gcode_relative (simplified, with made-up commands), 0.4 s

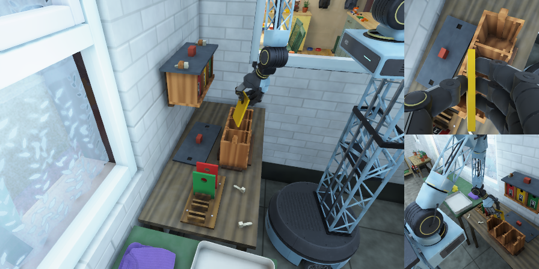R 585 23 373, 28 -41 -87, -95 -21 -22, 3, tips 0 -15 175, 30 10 178, 0 11 178, -30 12 178. Base. Camera 675 1053 923, 9 -79 -61, -99 -12 0

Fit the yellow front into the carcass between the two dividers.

G91 G1 X-26.7 Y-38.4 Z-3.2 A0.2 B11.2 C-11.4 S0.0
M100 (index) 0.0 -0.4 -1.0
